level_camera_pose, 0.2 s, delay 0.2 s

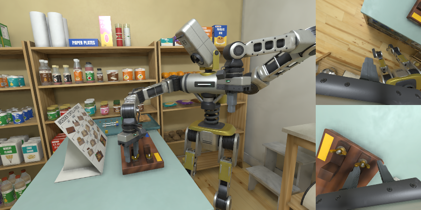R -131 367 669, -1 100 0, -51 -1 -86, 46. L 271 152 602, 0 100 0, -45 0 89, 0. Base. Camera 439, -1 20 98, 100 4 0
R467592417499600500449499414046 L568538400500600500455500589000 B500500500

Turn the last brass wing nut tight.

R471592411500600500449500414047
